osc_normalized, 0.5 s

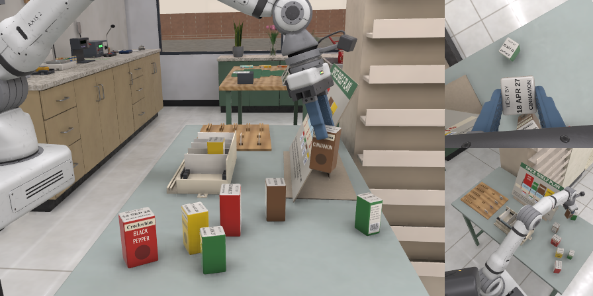R 97 -722 206, -7 -31 -95, -97 26 -2, 39. Base. Camera -710 -740 418, 92 26 -30, 26 -97 -2

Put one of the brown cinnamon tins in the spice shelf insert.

[0.398, 0.514, 0.057, 0.046, 0.007, -0.529, 0.47, 0.000, 0.000, 0.000]
